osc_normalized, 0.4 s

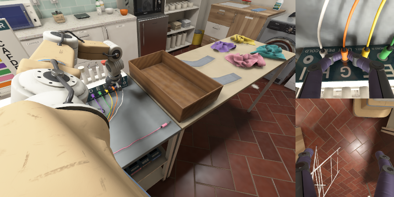R 365 -369 251, 0 0 -100, 0 100 0, 126, tips 0 -74 146, 0 74 147. L 265 727 46, 1 45 -90, -100 2 0, 7, tips 0 12 145, 0 -12 145. Base. Head 55 44. Camera 64 66 590, 41 59 -69, 82 -57 0

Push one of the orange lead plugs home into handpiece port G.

[0.001, 0.011, 0.004, -0.004, 0.000, 0.000, -1.00, 0.000, 0.000, 0.000, 0.000, 0.000, 0.000, -0.002, -0.045, -0.001, 0.000, 0.000, 0.000, 1.00, 0.000, 0.000, 0.000, 0.000, 0.000, 0.000, 0.000, 0.000, 0.000, 0.000, 0.000]
